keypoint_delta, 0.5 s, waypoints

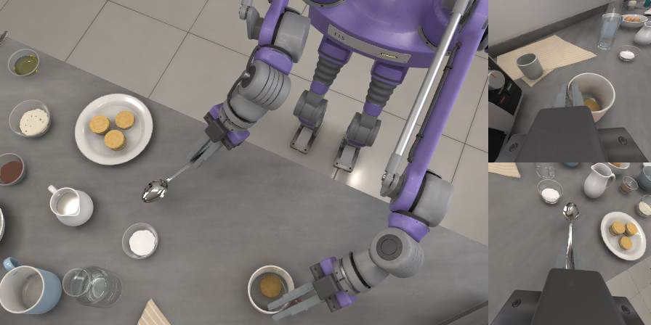R -115 884 323, -58 76 -29, -60 -16 78, 10. L 45 863 25, -79 50 -35, -41 0 91, 9. Camera 951, -2 94 34, 100 2 0

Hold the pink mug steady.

R477431420479507596486492562 L500501499503500492496500508
